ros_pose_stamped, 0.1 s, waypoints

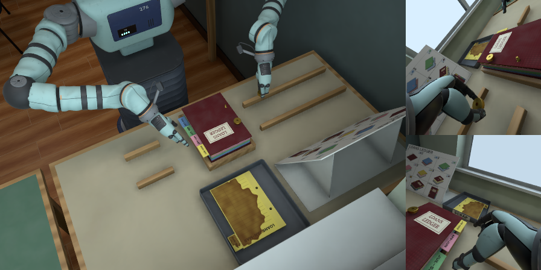R 533 -39 906, 0 50 -87, 100 0 0, 51, tips 13 -4 105, 12 82 106, 5 37 62. L 498 289 886, 0 0 -100, -94 33 0, 12, tips 13 -21 104, 13 -53 105, 6 -38 53. Base. Camera 1136 -219 1809, -52 22 -83, 46 89 -5
right_pose: {position: {x: 0.5331, y: -0.0387, z: 0.9063}, orientation: {x: -0.682, y: -0.684, z: -0.182, w: 0.184}}
right_gripper: {position: 0.0506}
right_thumb: {thumb_x: 0.0127, thumb_y: -0.0037, thumb_z: 0.1046}
right_index: {index_x: 0.0124, index_y: 0.0821, index_z: 0.1055}
right_middle: {middle_x: 0.0053, middle_y: 0.0368, middle_z: 0.0619}
left_pose: {position: {x: 0.4983, y: 0.2885, z: 0.8864}, orientation: {x: -0.580, y: 0.815, z: 0.002, w: 0.001}}
left_gripper: {position: 0.0119}
left_thumb: {thumb_x: 0.0127, thumb_y: -0.0209, thumb_z: 0.1040}
left_index: {index_x: 0.0133, index_y: -0.0534, index_z: 0.1053}
left_middle: {middle_x: 0.0057, middle_y: -0.0375, middle_z: 0.0531}
base: {forward: 0.0000, left: 0.0000, turn_left: 0.000}

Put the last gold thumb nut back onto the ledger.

right_pose: {position: {x: 0.5327, y: -0.0391, z: 0.9066}, orientation: {x: -0.683, y: -0.683, z: -0.181, w: 0.185}}
right_gripper: {position: 0.0505}
right_thumb: {thumb_x: 0.0128, thumb_y: -0.0038, thumb_z: 0.1046}
right_index: {index_x: 0.0127, index_y: 0.0814, index_z: 0.1057}
right_middle: {middle_x: 0.0053, middle_y: 0.0363, middle_z: 0.0618}
left_pose: {position: {x: 0.4876, y: 0.2392, z: 0.9005}, orientation: {x: -0.652, y: 0.758, z: 0.001, w: -0.002}}
left_gripper: {position: 0.0000}
left_thumb: {thumb_x: 0.0137, thumb_y: -0.0339, thumb_z: 0.1006}
left_index: {index_x: 0.0147, index_y: -0.0405, index_z: 0.1009}
left_middle: {middle_x: 0.0057, middle_y: -0.0376, middle_z: 0.0531}
base: {forward: 0.0001, left: 0.0000, turn_left: 0.000}
